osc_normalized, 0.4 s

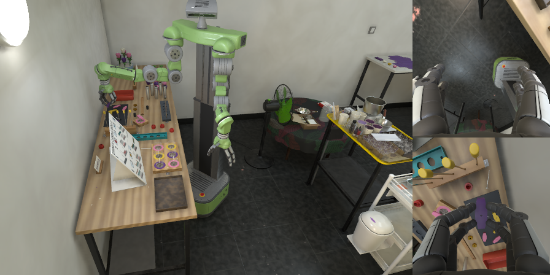R 456 -484 203, 0 -1 -100, 49 -87 0, 16, tips 18 -16 146, 18 16 147, -18 16 147, -18 -17 147. L 396 428 144, 0 0 -100, 0 -100 0, 126, tips 18 74 147, 18 -74 147, -18 -74 147, -18 74 147. Base. Camera 1407 1015 1122, -67 -46 -58, -59 81 4

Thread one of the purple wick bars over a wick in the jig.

[0.291, 0.377, 0.307, 0.005, 0.000, 0.399, 0.97, 0.000, 0.000, 0.000, 0.000, 0.000, 0.000, 0.000, 0.000, 0.000, 0.000, 0.000, 0.000, 0.000, 0.000, 0.000, 0.000, 0.000, 0.000, -1.00, 0.000, 0.000, 0.000, 0.000, 0.000, 0.000, 0.000, 0.000, 0.000, 0.000, 0.000, 0.000, 0.000, 0.000, 0.000]
